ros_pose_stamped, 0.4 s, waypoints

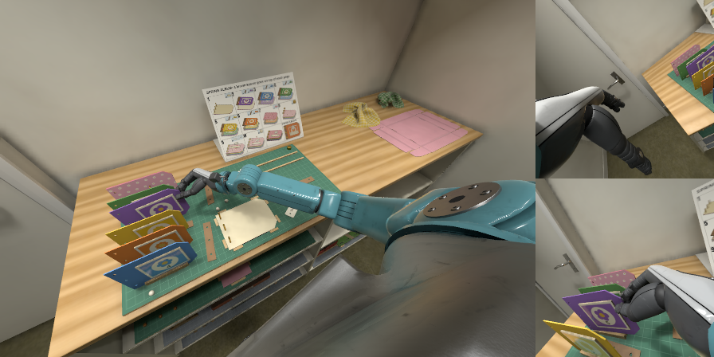R 558 -48 127, 14 89 -42, 99 -15 1, 0, tips 15 42 124, 19 52 125, 5 53 125. L 361 417 413, 0 0 -100, -100 0 0, 96, tips 15 12 123, 21 -106 124, 4 -106 125. Base. Head -37 47. Camera 122 -47 572, 54 -41 -73, -60 -80 0
right_pose: {position: {x: 0.5577, y: -0.0482, z: 0.1272}, orientation: {x: -0.640, y: -0.550, z: -0.409, w: 0.347}}
right_gripper: {position: 0.0000}
right_thumb: {thumb_x: 0.0150, thumb_y: 0.0418, thumb_z: 0.1236}
right_index: {index_x: 0.0193, index_y: 0.0522, index_z: 0.1249}
right_middle: {middle_x: 0.0049, middle_y: 0.0526, middle_z: 0.1246}
left_pose: {position: {x: 0.3606, y: 0.4175, z: 0.4126}, orientation: {x: 0.707, y: -0.707, z: 0.000, w: 0.001}}
left_gripper: {position: 0.0960}
left_thumb: {thumb_x: 0.0151, thumb_y: 0.0120, thumb_z: 0.1231}
left_index: {index_x: 0.0212, index_y: -0.1057, index_z: 0.1242}
left_middle: {middle_x: 0.0041, middle_y: -0.1062, middle_z: 0.1253}
base: {forward: 0.0000, left: 0.0000, turn_left: 0.000}
head: {pan: -0.644, tilt: 0.821}

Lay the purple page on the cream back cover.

right_pose: {position: {x: 0.5440, y: -0.1396, z: 0.1575}, orientation: {x: -0.657, y: -0.533, z: -0.383, w: 0.372}}
right_gripper: {position: 0.0002}
right_thumb: {thumb_x: 0.0200, thumb_y: 0.0740, thumb_z: 0.1055}
right_index: {index_x: 0.0191, index_y: 0.0308, index_z: 0.1130}
right_middle: {middle_x: 0.0051, middle_y: 0.0417, middle_z: 0.1186}
left_pose: {position: {x: 0.3606, y: 0.4171, z: 0.4128}, orientation: {x: 0.707, y: -0.707, z: 0.000, w: 0.000}}
base: {forward: 0.0000, left: -0.0003, turn_left: 0.000}
